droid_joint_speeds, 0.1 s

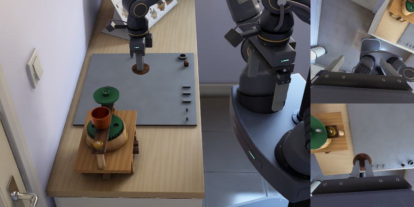R joints 26 18 24 100 -30 66 27, 433 -309 230, -1 -1 -100, -29 -96 1, 15. L joints -23 -11 7 88 -17 112 24, 268 219 493, 0 0 -100, 0 -100 0, 110. Torso joints 584. Base. Camera 653 864 1070, -17 -74 -65, -97 25 -4

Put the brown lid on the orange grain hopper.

[-0.33, 0.41, 0.35, -0.57, -0.19, 0.47, 0.51, 1.00, 0.00, 0.00, 0.00, 0.00, 0.00, 0.00, 0.00, 0.00, 0.000, 0.000, 0.000, 0.00]
